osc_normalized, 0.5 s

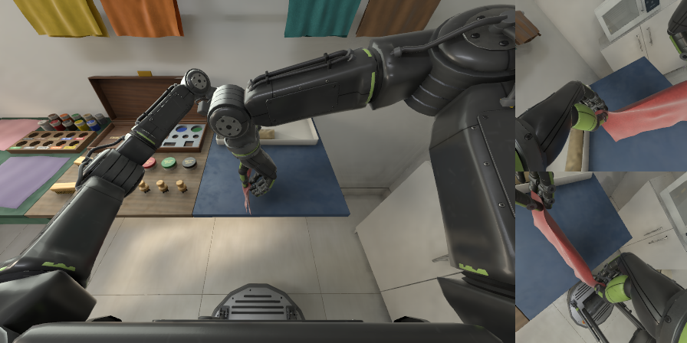R 376 27 970, -13 35 -93, 33 -87 -37, 0, tips 15 42 123, 21 55 125, 4 56 125, -12 56 121, -28 53 109. L 573 29 968, -5 -18 -98, -17 97 -17, 0, tips 16 -42 123, 21 -56 126, 4 -56 125, -13 -56 121, -28 -52 110. Base. Head 0 49. Camera 101 1 1335, 66 0 -75, 0 -100 0

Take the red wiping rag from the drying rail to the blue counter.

[0.003, -0.185, -0.231, 0.037, 0.017, -0.027, 1.00, 0.000, 0.000, 0.000, 0.000, 0.000, 0.000, 0.000, 0.000, 0.000, 0.000, 0.000, 0.000, 0.000, 0.000, 0.000, -0.004, -0.151, -0.230, -0.056, 0.023, -0.014, 1.00, 0.000, 0.000, 0.000, 0.000, 0.000, 0.000, 0.000, 0.000, 0.000, 0.000, 0.000, 0.000, 0.000, 0.000, 0.000, 0.000, 0.000, 0.000, 0.000, 0.000]
